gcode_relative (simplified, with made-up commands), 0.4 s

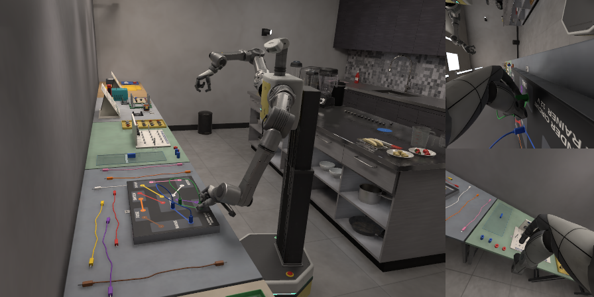R 465 -367 407, 0 7 -100, 100 7 0, 14, tips 16 29 122, 18 72 124, 7 47 80, -11 43 72. L 493 534 52, 73 -26 -63, 26 96 -9, 0, tips 18 -40 121, 19 -63 123, 7 -48 68, -11 -46 60. Base. Camera 510 1853 759, -8 -94 -32, -100 7 4

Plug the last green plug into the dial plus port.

T1 G91 G1 X0.0 Y0.0 Z0.0 A0.0 B0.0 C0.0 S14.1
T2 G91 G1 X0.6 Y-0.2 Z-0.1 A0.0 B0.0 C0.0 S15.0
T2 M100 (thumb) -7.0 47.0 17.8
T2 M100 (index) -9.1 -44.9 22.1
T2 M100 (middle) 0.0 1.2 11.3
T2 M100 (ring) 0.0 3.5 8.8
